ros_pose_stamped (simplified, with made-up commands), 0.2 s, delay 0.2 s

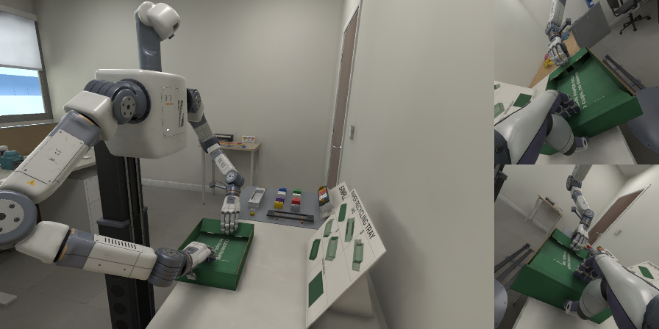R 272 -158 57, 6 43 -90, 11 89 44, 48, tips 15 15 124, 21 78 125, 4 78 125, -12 79 122, -27 81 109. L 276 136 37, 2 -14 -99, -12 98 -14, 50, tips 15 -14 124, 21 -79 125, 4 -81 126, -13 -79 122, -27 -81 110. Base. Camera 558 -808 588, -20 94 -26, 98 21 3
right_pose: {position: {x: 0.2717, y: -0.1577, z: 0.0570}, orientation: {x: 0.058, y: 0.973, z: 0.223, w: 0.018}}
right_gripper: {position: 0.0477}
right_thumb: {thumb_x: 0.0154, thumb_y: 0.0154, thumb_z: 0.1244}
right_index: {index_x: 0.0213, index_y: 0.0780, index_z: 0.1254}
right_middle: {middle_x: 0.0040, middle_y: 0.0783, middle_z: 0.1252}
right_ring: {ring_x: -0.0122, ring_y: 0.0786, ring_z: 0.1217}
right_little: {little_x: -0.0271, little_y: 0.0808, little_z: 0.1090}
left_pose: {position: {x: 0.2760, y: 0.1364, z: 0.0368}, orientation: {x: -0.062, y: 0.996, z: -0.071, w: 0.006}}
left_gripper: {position: 0.0503}
left_thumb: {thumb_x: 0.0151, thumb_y: -0.0145, thumb_z: 0.1244}
left_index: {index_x: 0.0211, index_y: -0.0791, index_z: 0.1254}
left_middle: {middle_x: 0.0040, middle_y: -0.0805, middle_z: 0.1257}
left_ring: {ring_x: -0.0127, ring_y: -0.0794, ring_z: 0.1217}
left_little: {little_x: -0.0275, little_y: -0.0812, little_z: 0.1095}
base: {forward: 0.0000, left: 0.0000, turn_left: 0.000}

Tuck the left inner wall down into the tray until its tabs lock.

right_pose: {position: {x: 0.2711, y: -0.1587, z: 0.0479}, orientation: {x: 0.058, y: 0.975, z: 0.216, w: 0.014}}
right_gripper: {position: 0.0467}
right_thumb: {thumb_x: 0.0154, thumb_y: 0.0155, thumb_z: 0.1244}
right_index: {index_x: 0.0215, index_y: 0.0774, index_z: 0.1256}
right_middle: {middle_x: 0.0045, middle_y: 0.0770, middle_z: 0.1263}
right_ring: {ring_x: -0.0123, ring_y: 0.0784, ring_z: 0.1217}
right_little: {little_x: -0.0279, little_y: 0.0804, little_z: 0.1090}
left_pose: {position: {x: 0.2763, y: 0.1386, z: 0.0257}, orientation: {x: -0.061, y: 0.997, z: 0.053, w: -0.003}}
left_gripper: {position: 0.0266}
left_thumb: {thumb_x: 0.0151, thumb_y: -0.0224, thumb_z: 0.1234}
left_index: {index_x: 0.0211, index_y: -0.0739, index_z: 0.1249}
left_middle: {middle_x: 0.0038, middle_y: -0.0772, middle_z: 0.1255}
left_ring: {ring_x: -0.0127, ring_y: -0.0745, ring_z: 0.1217}
left_little: {little_x: -0.0275, little_y: -0.0751, little_z: 0.1095}
base: {forward: 0.0000, left: -0.0001, turn_left: 0.000}
